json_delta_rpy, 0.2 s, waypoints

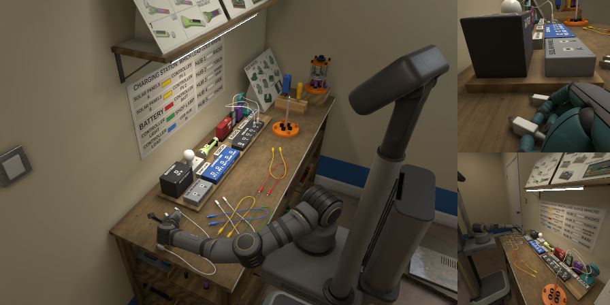R 628 83 -1, 72 -20 -67, -26 -96 1, 6, tips 15 26 90, 15 51 92, 5 37 62. Base. Camera -15 756 1002, 38 -71 -60, -88 -47 0

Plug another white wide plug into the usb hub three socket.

{"arm": {"position": {"x": 0.2, "y": -0.2, "z": -0.3}, "grip": 0.02, "thumb": {"thumb_x": -1.0, "thumb_y": 3.0, "thumb_z": 0.0}, "index": {"index_x": 0.0, "index_y": -5.0, "index_z": 0.0}, "middle": {"middle_x": 0.0, "middle_y": 0.1, "middle_z": 0.1}}}
